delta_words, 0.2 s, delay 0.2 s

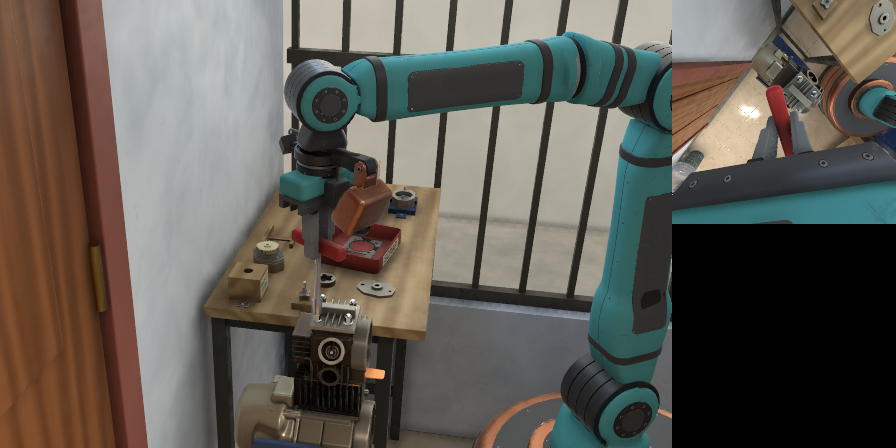R -13 486 964, 0 100 0, 69 0 73, 18. Base. Camera 712, 1 42 91, 100 -3 0

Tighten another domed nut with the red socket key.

R down 11 ccw 10 close 17 B500500500
